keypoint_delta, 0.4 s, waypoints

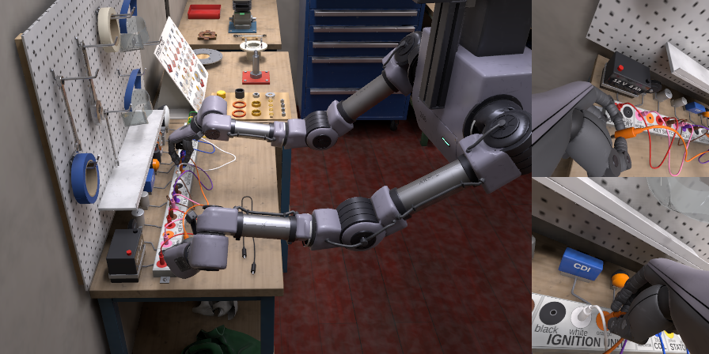R -264 933 1466, -6 100 -1, -93 -5 36, 8, tips 16 34 124, 21 58 126, 5 57 125, -11 40 66, -27 37 60. L -184 881 1011, 13 42 90, 85 -51 12, 1, tips 15 -34 108, 22 -56 109, 5 -45 63, -12 -43 56, -28 -40 51. Base. Camera 1000, 0 56 83, 100 0 0

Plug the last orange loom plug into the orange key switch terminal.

R500501499493500504507501498t499504500i500500500m500491500r500500500l500500500 L500500500496502499503498500t502494497i500505497m500501501r500500500l500500500
